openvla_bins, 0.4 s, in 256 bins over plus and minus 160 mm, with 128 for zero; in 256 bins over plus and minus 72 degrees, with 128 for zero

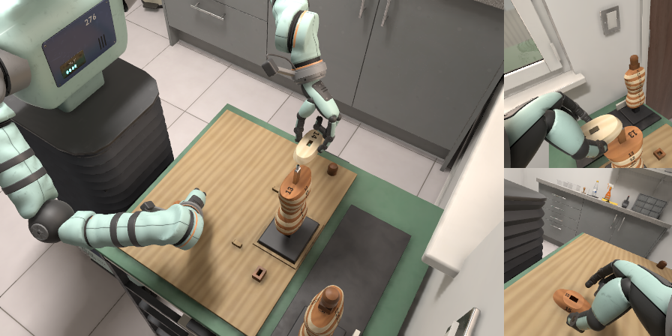R -158 94 1072, -37 30 88, 57 -68 47, 31, tips 13 9 104, 13 69 105, 6 37 62. L 112 -48 842, -24 82 52, -83 -45 33, 21, tips 14 -15 105, 12 -60 105, 6 -38 53. Base. Camera 983, -1 -57 -82

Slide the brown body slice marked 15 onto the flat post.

124 132 150 128 128 128 97 128 128 128 128 128 128 128 128 128 113 150 117 127 128 129 20 128 128 128 128 128 128 128 128 128 128 128 128
